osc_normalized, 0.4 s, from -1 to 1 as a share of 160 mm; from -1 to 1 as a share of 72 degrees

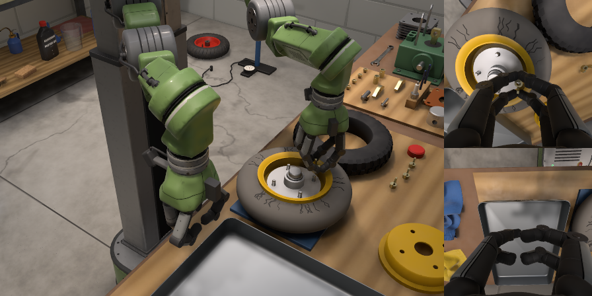R 426 -466 978, 0 1 -100, 1 100 1, 0, tips 0 0 147, 18 11 108, -18 11 108, -18 -11 108. L 490 -124 928, 0 0 -100, 68 74 0, 0, tips 20 5 146, 18 -5 146, -18 -7 146, -18 7 146. Base. Camera 770 -876 1566, -45 65 -61, 82 57 0

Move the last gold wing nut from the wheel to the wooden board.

[0.000, 0.000, 0.000, 0.000, 0.000, 0.000, 1.00, 0.000, 0.000, 0.000, 0.000, 0.000, 0.000, 0.000, 0.000, 0.000, 0.000, 0.000, 0.000, 0.302, 0.290, 0.016, -0.001, 0.000, -0.281, 1.00, 0.000, 0.000, 0.000, 0.000, 0.000, 0.000, 0.000, 0.000, 0.000, 0.000, 0.000, 0.000, 0.000, 0.000, 0.000]
